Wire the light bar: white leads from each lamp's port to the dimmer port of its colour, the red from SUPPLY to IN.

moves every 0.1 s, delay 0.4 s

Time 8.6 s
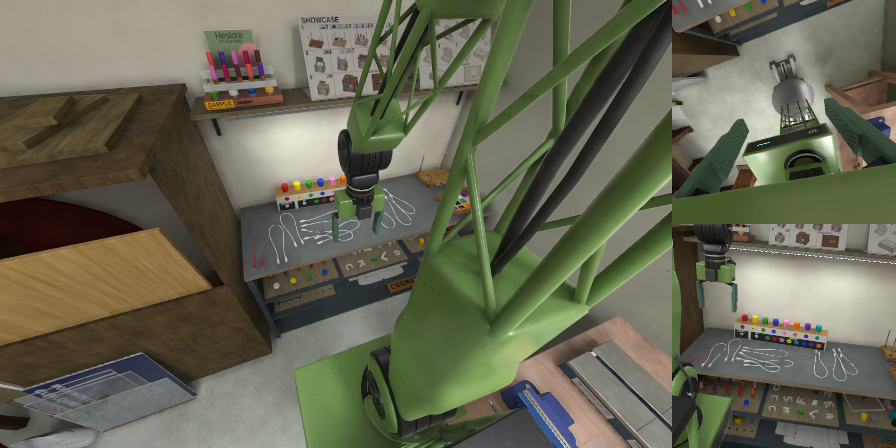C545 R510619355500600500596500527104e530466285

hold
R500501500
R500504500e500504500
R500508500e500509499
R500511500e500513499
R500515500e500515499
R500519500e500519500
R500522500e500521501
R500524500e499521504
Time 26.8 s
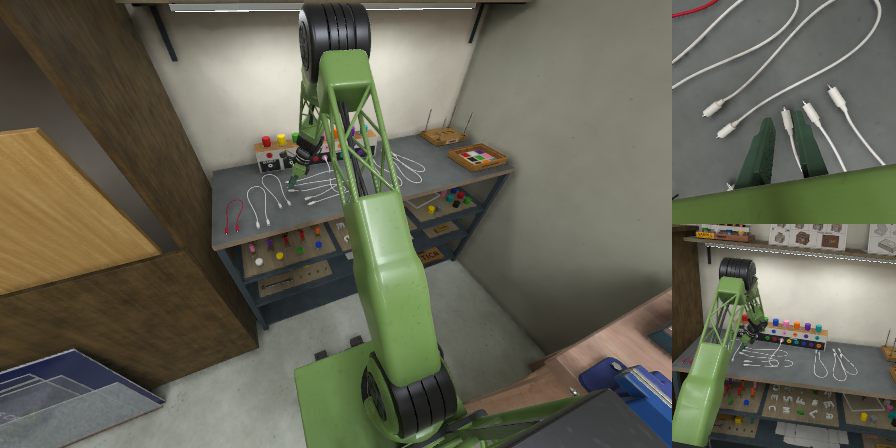C545 R440658466455589496490500599024e494519393

R500509500
R500504500
hold
hold
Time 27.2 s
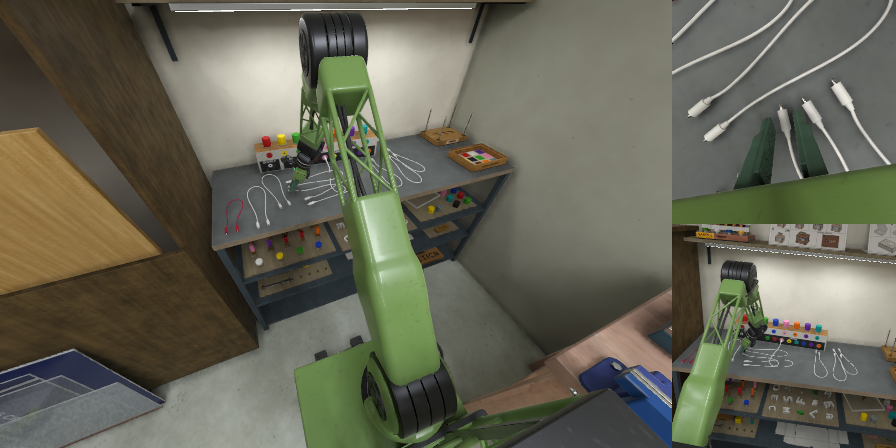C545 R441665466455589496490500599024e493523396

hold
hold
hold
R501486502502500500500
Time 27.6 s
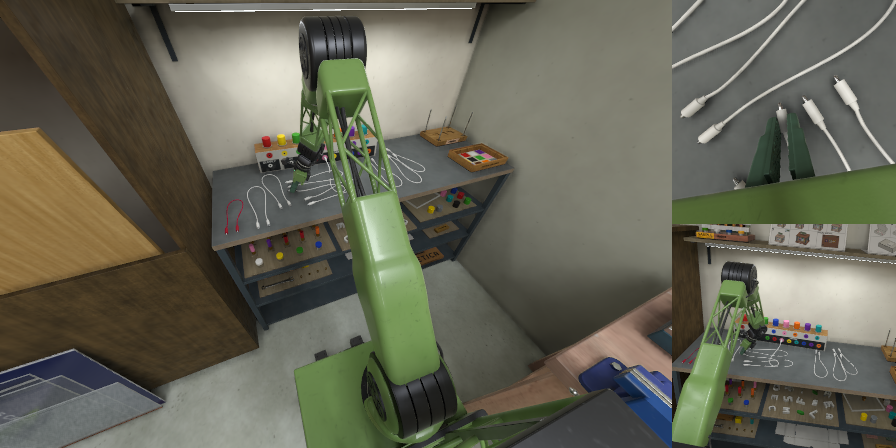C545 R441667466455589496490500600010e493523397

R504472506503502501500
R516466518502510499500
R527470531500519496500
R530479534499525495500
R528487533498528495500
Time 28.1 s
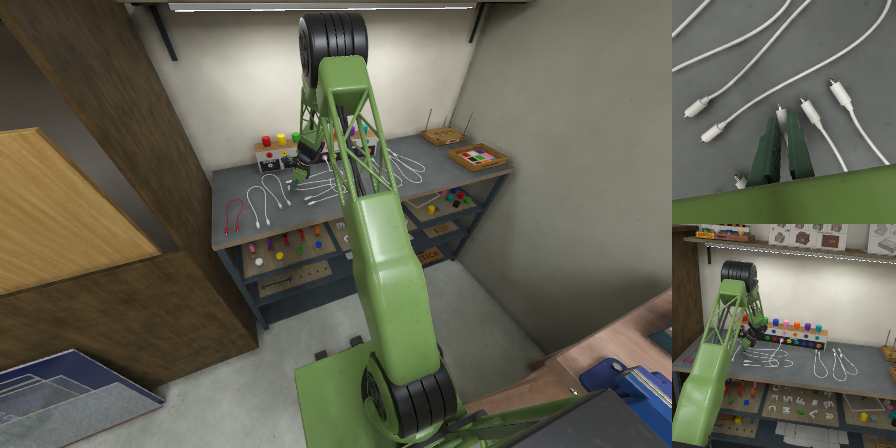C545 R441660468454589498491497600010e495520394

R527494532497528495500
R527496532498528496500
R527496532499529497500
R528495532500529498500
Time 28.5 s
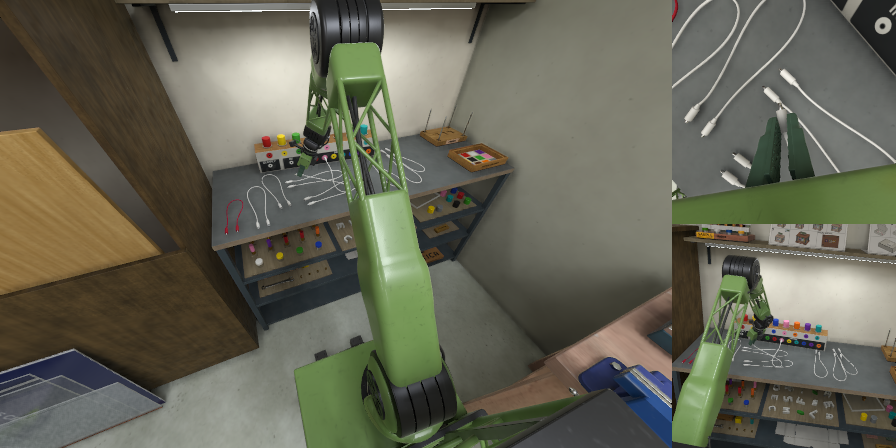C545 R452651480460591510521498598010e500516391

R528495531500529499500
R528495531501529501500
R528496532502529502500
R529495536504527502500
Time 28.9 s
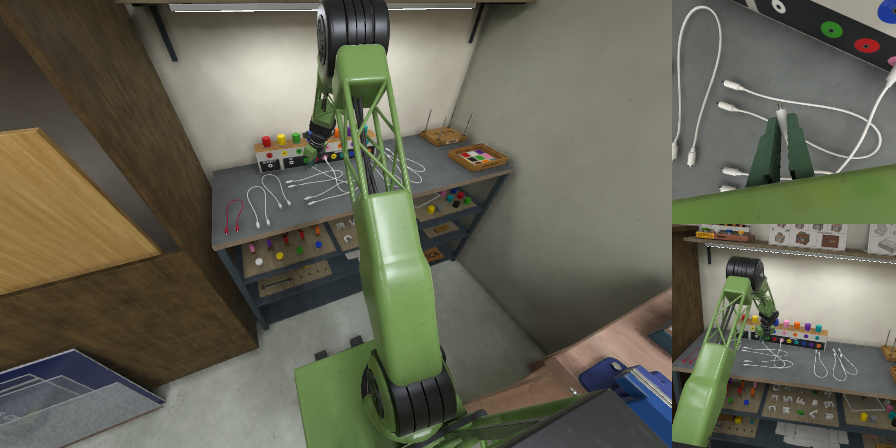C545 R466649496474594523564499577010e504517394

R530495543505522503500
R524495544506515503500
R512497536505508502500
R501498523504502501500
